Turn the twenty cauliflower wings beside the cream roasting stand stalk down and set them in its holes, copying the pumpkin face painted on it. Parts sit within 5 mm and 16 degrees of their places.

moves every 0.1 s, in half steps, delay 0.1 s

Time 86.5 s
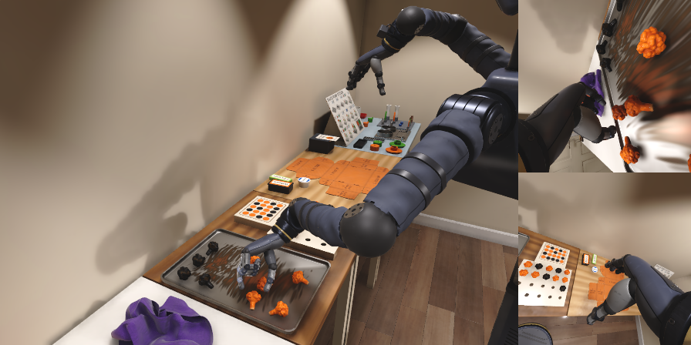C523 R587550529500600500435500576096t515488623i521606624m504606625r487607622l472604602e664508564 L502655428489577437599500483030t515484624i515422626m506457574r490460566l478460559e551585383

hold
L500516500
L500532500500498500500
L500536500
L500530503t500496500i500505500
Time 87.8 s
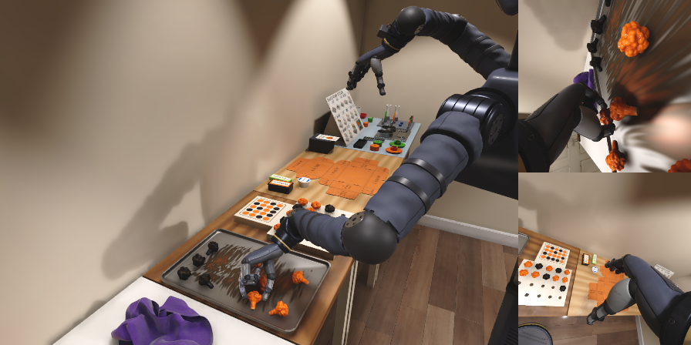C523 R587550529500600500435500576096t515488623i521606624m504606625r487607622l472604602e664508564 L502663429490577437599500484020t515479624i516431625m507457571r490460563l479460557e553590385

L514454520m500500497r500500497l500500498
L529442545510496498500m500500497r500500497l500500498
L547442570522494497500
L559448588534490496500m500500497r500500497l500499498
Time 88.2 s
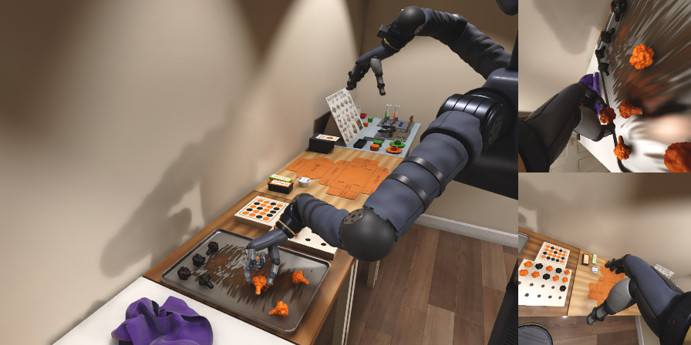C523 R587550529500600500435500576096t515488623i521606624m504606625r487607622l472604602e664508564 L508652438492582443599500486019t515478624i515431625m507456568r490460560l479460555e552589386

L566456598541488496500e505530524
L570466603544488496500m500500497r500499497l500499498e510540532
L571474601545488495500e518552539
L573482603547488497500m500499498l500499498e524560544
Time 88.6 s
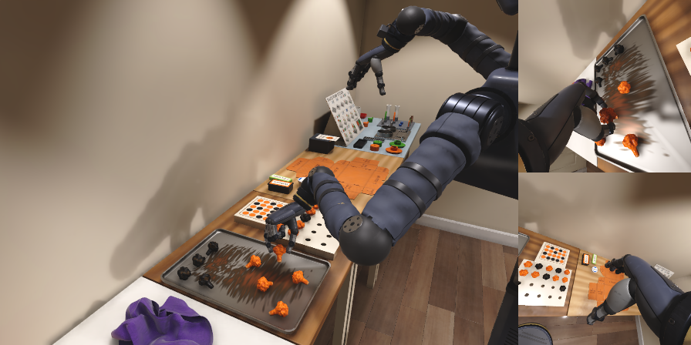C523 R587550529500600500435500576096t515488623i521606624m504606625r487607622l472604602e664508564 L525644464499597476600500496019t515478624i515431625m507456564r490459557l478459552e555598392

L574488605545488498500e530562550
L574490605546488499500m500499498r499499499e536562555
L574494605547488501500e544562555
L574500605546488502500e550560558
